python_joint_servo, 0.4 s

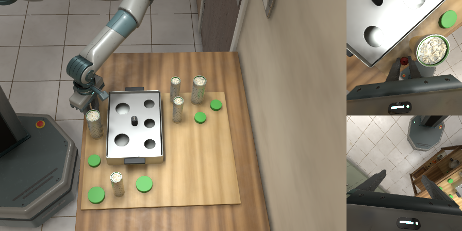R joints 110 58 -88 129 -70 98 -108, 441 -280 321, 0 0 -100, 0 100 0, 128. L joints 77 59 -103 136 -113 79 98, 403 273 33, 1 0 -100, 30 -95 0, 27. Torso joints 740. Base. Camera 1124 -74 1252, -37 39 -85, 68 73 4
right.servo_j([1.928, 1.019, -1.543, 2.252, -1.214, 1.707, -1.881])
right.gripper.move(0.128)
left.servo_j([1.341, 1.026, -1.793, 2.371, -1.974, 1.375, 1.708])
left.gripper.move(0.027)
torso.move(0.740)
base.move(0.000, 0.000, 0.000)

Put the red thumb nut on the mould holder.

right.servo_j([1.929, 1.018, -1.543, 2.251, -1.213, 1.707, -1.881])
left.servo_j([1.540, 1.058, -1.707, 2.452, -1.720, 1.480, 1.718])
left.gripper.move(0.000)
